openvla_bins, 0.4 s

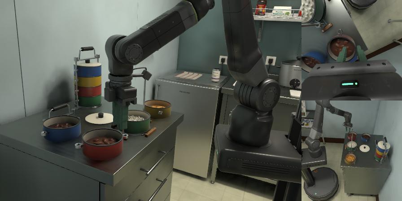R -94 69 756, -5 95 30, 59 27 -76, 32. Base. Camera 404, 6 -95 -29

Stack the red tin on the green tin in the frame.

112 155 112 127 139 133 75 128 128 128
